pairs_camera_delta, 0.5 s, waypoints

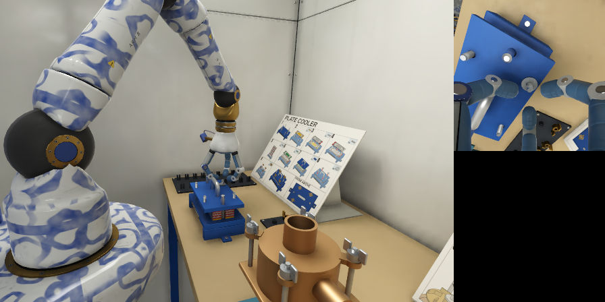R -10 85 791, -4 97 25, 94 -5 32, 30, tips 0 -23 133, 20 12 133, -20 11 132. Base. Camera 1232, 2 -97 -25

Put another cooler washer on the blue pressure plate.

position x=+67 y=+3 z=-81 rotation rx=-0.1 ry=+0.0 rz=-0.1 grip=+1 thumb thumb_x=+0 thumb_y=+0 thumb_z=+0 index index_x=+0 index_y=+0 index_z=+0 middle middle_x=+0 middle_y=+0 middle_z=+0 | base forward=+0 left=+0 turn_left=+0.0
